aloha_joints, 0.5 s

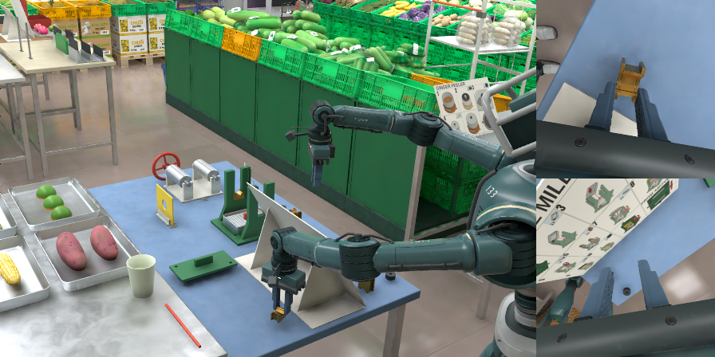R joints 104 5 -97 38 -77 97 3, 614 -90 1163, 1 1 -100, 51 -86 0, 31. L joints 81 25 -104 60 -88 71 119, 579 193 903, 1 0 -100, 99 -12 1, 24. Torso joints 480. Base. Camera 37 1411 1861, 40 -82 -40, -89 -45 3
[1.422, 0.438, -1.812, 1.049, -1.537, 1.233, 2.072, 0.22, 1.816, 0.090, -1.696, 0.668, -1.340, 1.686, 0.044, 0.28, 0.480, 0.000, 0.000, 0.000]

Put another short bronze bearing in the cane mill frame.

[1.607, 0.502, -1.753, 1.176, -1.478, 1.424, 2.114, 0.00, 1.816, 0.090, -1.696, 0.669, -1.340, 1.686, 0.044, 0.28, 0.480, 0.000, 0.000, 0.000]
